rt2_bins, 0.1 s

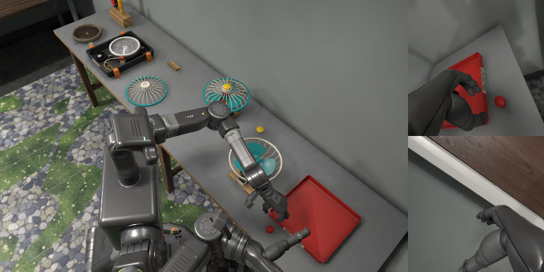R 399 -350 677, 99 3 12, 3 -100 2, 96, tips 15 -12 123, 21 106 124, 4 106 125, -13 107 122, -28 104 102. L 512 -32 112, 3 -1 -100, -78 62 -3, 41, tips 15 -19 124, 24 -75 125, 6 -76 125, -10 -41 66, -21 -39 59. Base. Camera 155 -478 1298, 9 59 -80, 99 -13 1

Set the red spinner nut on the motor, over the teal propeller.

0 128 128 128 128 128 128 0 128 128 128 128 128 128 128 128 128 128 128 128 128 128 128 128 122 119 129 130 121 138 128 128 128 128 128 128 128 128 128 128 128 128 128 128 128 128 128 128
